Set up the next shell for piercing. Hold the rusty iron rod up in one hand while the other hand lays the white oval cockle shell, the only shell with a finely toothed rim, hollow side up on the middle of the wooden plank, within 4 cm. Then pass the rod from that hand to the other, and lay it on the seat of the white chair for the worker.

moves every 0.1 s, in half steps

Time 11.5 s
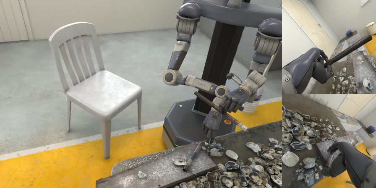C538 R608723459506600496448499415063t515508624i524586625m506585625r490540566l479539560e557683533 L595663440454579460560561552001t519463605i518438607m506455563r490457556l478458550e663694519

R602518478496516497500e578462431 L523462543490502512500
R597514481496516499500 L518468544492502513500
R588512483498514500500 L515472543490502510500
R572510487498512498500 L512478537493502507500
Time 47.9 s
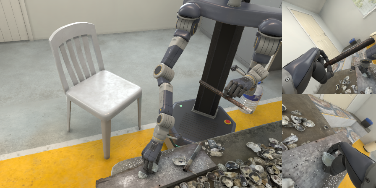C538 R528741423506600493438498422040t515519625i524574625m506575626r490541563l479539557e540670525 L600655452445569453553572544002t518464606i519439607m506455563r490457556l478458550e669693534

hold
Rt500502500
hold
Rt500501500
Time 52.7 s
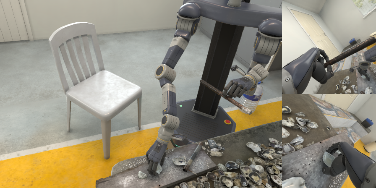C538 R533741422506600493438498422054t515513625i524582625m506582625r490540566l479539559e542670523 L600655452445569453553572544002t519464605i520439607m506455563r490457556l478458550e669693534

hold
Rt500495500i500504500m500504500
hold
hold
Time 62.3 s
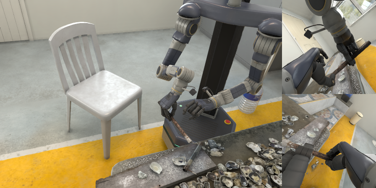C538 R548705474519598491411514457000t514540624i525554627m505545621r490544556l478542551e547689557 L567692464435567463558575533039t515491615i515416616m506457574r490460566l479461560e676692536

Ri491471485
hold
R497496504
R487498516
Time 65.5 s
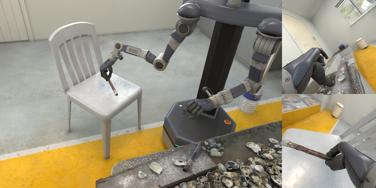C538 R453729591510599487407504463000t515540624i524554626m505545620r490544555l478542551e543687585 L567692464435567463558575533039t515491615i515416616m506457574r490460566l479461560e676692536

R494544511515500507500
R500542500511500506500
R502536498509500504500
R502530498
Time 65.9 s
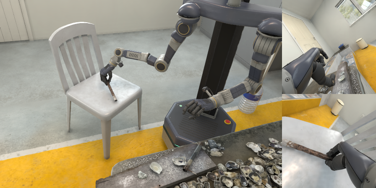C538 R452739592506600496407505463000t515540624i524554626m505545620r490544556l478542551e545688583 L567692464435567463558574533039t515491615i515416616m506457574r490460566l479461560e676692536

R502524498
R502522500
R502520500
R502514498
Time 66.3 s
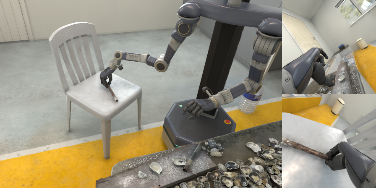C538 R452745592507600495407505463000t515540624i524553626m505546621r490544556l478542551e545688583 L567692464435567463558574533039t515491615i515416616m506457574r490460566l479461560e676692536

R502510498502498502500t509538478i491471485m499488491
R502504500
hold
hold
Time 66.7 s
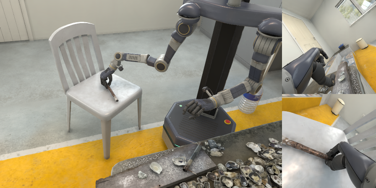C538 R452746592506600496407504463000t515540624i525553626m506546621r490544556l478542551e545688583 L567692464435567463558575533039t515491615i515416616m506457574r490460566l479461560e676692536

hold
hold
hold
Rt504520492i495485494m499493496
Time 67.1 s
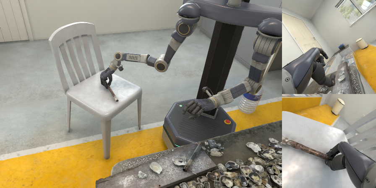C538 R452746592506600496407504463000t515540624i525553626m506546621r490544556l478542551e545688583 L567692464435567463558575533039t515491615i515416616m506457574r490460566l479461560e676692536

Rt499500500i500499500m500499500
Rt500499500i500501500m500501500
Rt500499499i500503500m500503500
Rt501500499i501507501m500505500
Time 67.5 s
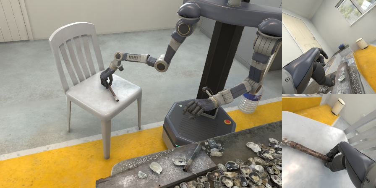C538 R452746592506600496407504463003t514533625i525553627m506548621r490544556l478542551e545689583 L567692464435567463558575533039t515491615i515416616m506457574r490460566l479461560e676692536

Rt501497499i500512499m500510502r500499502l500499501
Rt501487499i500518497m500519503r500496504l500499504
Rt501483499i499524496m500520502r500499504l500499503
Rt500488500i499523496m500516501r500498504l501499505
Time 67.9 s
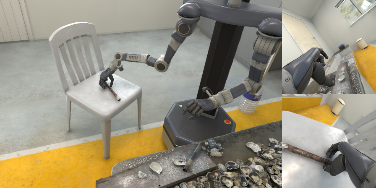C538 R452746592506600496407504463038t515519624i524574623m506569624r490541560l478540555e545689583 L567692464435567463558574533039t515491615i515416616m506457574r490460566l479461560e676692536

Rt500497500i499507500m500507501r500500506l501499504
Rt500503500i500496502m500503501l501499504
Rt500505501i500492503l500500502
Rm500501501r500500502l500500501
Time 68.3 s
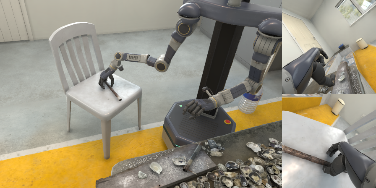C538 R452746592506600496407504463041t515518625i523574625m506573624r490541565l479539559e545689583 L567692464435567463558575533039t515491615i515416616m506457574r490460566l479461560e676692536

R500498500t500505500
Rt500505500
R500496500m500501501
R502488500t500504499
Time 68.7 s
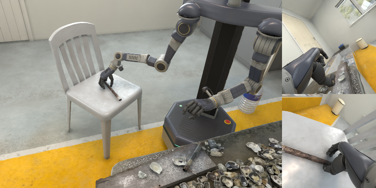C538 R452745592506600496407504463037t515521625i523573625m506573626r490540566l478539559e545689583 L567692464435567463558574533039t515491615i515416616m506457574r490460566l479461560e676692536

R502476500m500501501
R500460500m500499500e503500509
R502444500t500499500
R502434500
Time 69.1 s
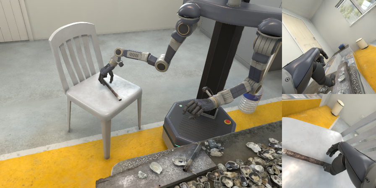C538 R452735592506600497407504463035t515523624i523573625m506573626r490540566l479539559e546689584 L567692464435567463558575533039t515491615i515416616m506457574r490460566l479461560e676692536

R502432500
R500440502t500499500 L502500500
R500454502
R502470500
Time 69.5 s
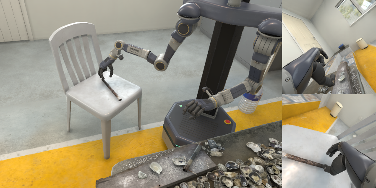C538 R452724592506600497407504463036t515522624i523573625m506573626r490540566l479539559e544688585 L567692464435567463558575533039t515491615i515416616m506457574r490460566l479461560e676692536

hold
hold
hold
hold
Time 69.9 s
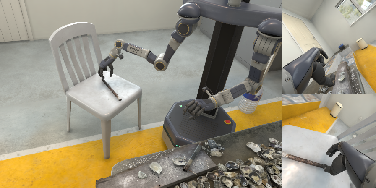C538 R452723592506600496407504463036t515522624i523573625m506573626r490540566l479539559e544688585 L567692464435567463558575533039t515491615i515416616m506457574r490460566l479461560e676692536

hold
hold
hold
hold
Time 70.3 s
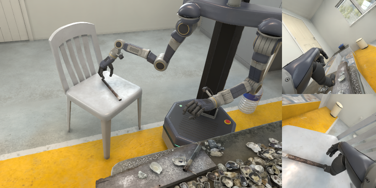C538 R452723592506600496407504463036t515522624i523573625m506573626r490540566l479539559e544688585 L567692464435567463558575533039t515491615i515416616m506457574r490460566l479461560e676692536

done
